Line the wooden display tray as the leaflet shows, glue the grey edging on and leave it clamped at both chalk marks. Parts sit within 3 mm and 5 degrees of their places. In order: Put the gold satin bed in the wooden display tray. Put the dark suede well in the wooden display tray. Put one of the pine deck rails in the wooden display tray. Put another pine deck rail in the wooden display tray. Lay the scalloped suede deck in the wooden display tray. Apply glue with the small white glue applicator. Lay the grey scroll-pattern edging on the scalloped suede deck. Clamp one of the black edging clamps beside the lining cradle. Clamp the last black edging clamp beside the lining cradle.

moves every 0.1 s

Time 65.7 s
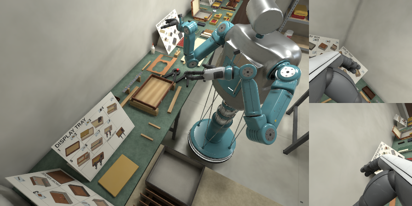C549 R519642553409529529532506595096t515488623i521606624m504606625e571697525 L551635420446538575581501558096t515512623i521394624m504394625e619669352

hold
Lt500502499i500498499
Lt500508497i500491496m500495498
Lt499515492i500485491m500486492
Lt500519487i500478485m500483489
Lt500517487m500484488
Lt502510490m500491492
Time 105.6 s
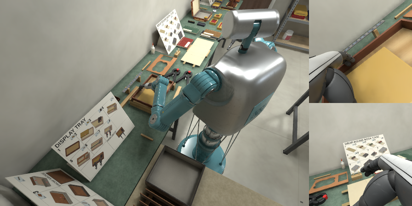C549 R641689568424558472457488590096t515488623i521606624m504606625e705684494 L494733475506599510587500451096t515532610i521374610m504373611e507694385

L496459501501496500500t500495503i500503502m500501501e488491510
L486455502502491499500t500492505i500505503m500503501e488491513
L474457503503487499500t500491506i500506504
L465462504503484499500t500493505i500505503m500503502
L460469504503483499500t500507496i500495498m500498501
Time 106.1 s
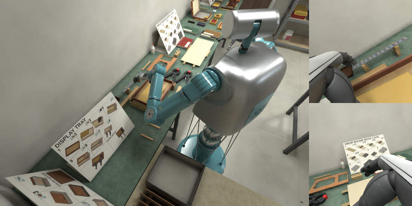C549 R641689568424558472457488590096t515488623i521606624m504606625e705683494 L484711476504599515595501468096t516523616i521381614m504376612e501690392

L462474501503482499500m500498500
L466478498502482500500
L470482495501481500500
L473484494500481500500
L476486493500481500500
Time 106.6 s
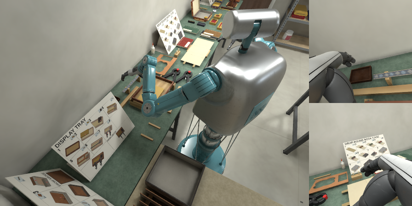C549 R641689568424558472457488590096t515488623i521606624m504606625e705683494 L466700475500598519600500502096t515531611i521375611m504374612e497686401

L477487492500481500500
L478488491500481500500
L478488492500482500500e485478506
L478488493500482500500e472460496
L477489491499481500500e470451493
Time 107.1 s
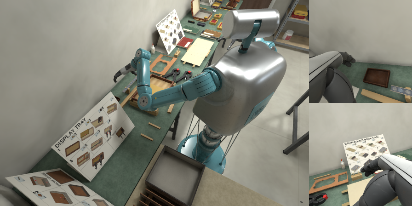C549 R641689568424558472457488590096t515488623i521606624m504606625e705684494 L454693471494598518593499536096t515532611i521375611m504374612e490675405

L477490490499481500500e477455497
L477489491500481500500e484460502
L476488492500481501500e490467506
L475488492500482501500e493472510
L478490495500485501500e496479511
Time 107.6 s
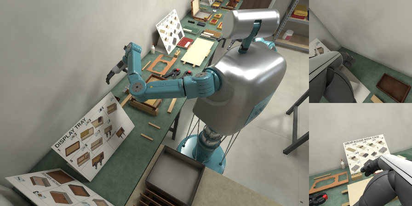C549 R641689568424558472457488590096t515488623i521606624m504606625e705683494 L441687465487598514575501566096t515532611i521375611m504374612e482656406

L482492497500488501500
L490496499
L497499499500498500500
hold
hold
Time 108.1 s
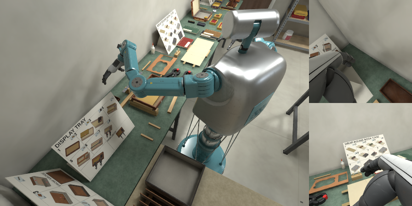C549 R641689568424558472457488590096t515488623i521606624m504606625e705684494 L436685464485598512567501574096t515532611i521375611m504374612e482652409

hold
B502499501
B504498502
L500500501 B504498502
hold
hold
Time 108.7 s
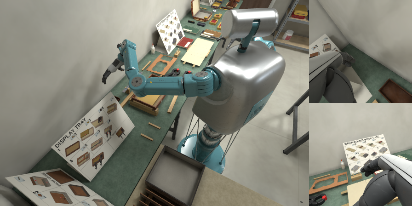C549 R639690570424558471457488589096t515488623i521606624m504606625e705684496 L436685465485598512567501574096t515532611i521375611m504374612e482652410

hold
hold
hold
R500501500 L500501500
R500506500e496509500 L500506500e499504500
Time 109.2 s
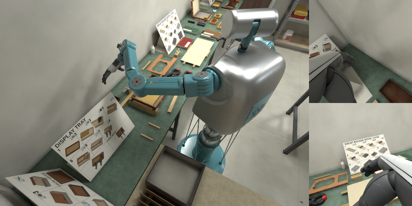C549 R640690570424558471457488589096t515488623i521606624m504606625e705684495 L436685465485598512567501574096t515532611i521375611m504374612e482652410

R500513500e494519501 L500513500e497510499
R499520501e493526501 L499520501e496516499
R499525501e493528501 L499525501e496519499
R500527500e493528500 L500528500e496520499
R500524500e494526500 L500525500e495518499
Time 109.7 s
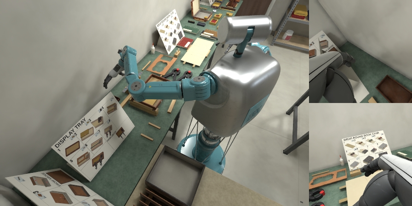C549 R639701570424558471457488589096t515488623i521606624m504606625e701696495 L436697465485598512567501574096t515532611i521375611m504374612e480661409

R500521500e496524501 L500521500e495517499
R500520500e497523501 L500520500e495517499
R500521500499500500500e496523501 L500520500499500499500e495518499
R500521500e496523501 L500521500e495517499
R500520500e496523501 L500521500500500500500e495517499
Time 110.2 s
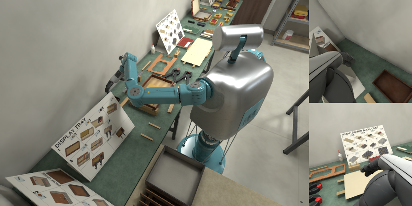C549 R639712570424558471457489590096t515488623i521606624m504606625e699709495 L436708465486598511567501574096t515532611i521375611m504374612e477670409

R500519500e496523501 L500519500e495517498
R500520500e496523500 L500520499e495517498
R500520500e496523500 L500519500e495516498
R500516500e497522501 L500515500e495515499
R501509499501500500500e498518502 L500508499e495511498
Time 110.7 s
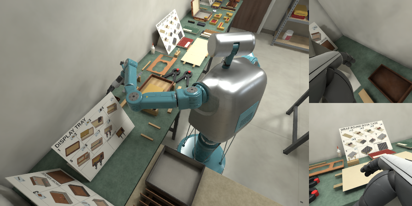C549 R639722570424558471457489590096t515488623i521606624m504606625e697721496 L435718465485598512567501574096t515532611i521375611m504374612e474679408

Re498509501
hold
hold
L500502500500500500500
hold
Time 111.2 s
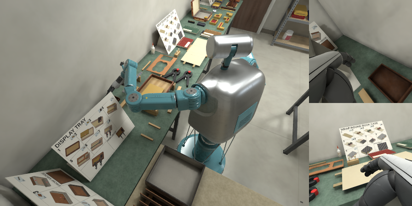C549 R640723570424558471457488589096t515488623i521606624m504606625e697724496 L436718465485598512567501574096t515532611i521375611m504374612e474680407

L499501500501499501500
R500500500 L495504500503498502500
L488508501505495503500
L479512501505491505500
L474514501505488505500
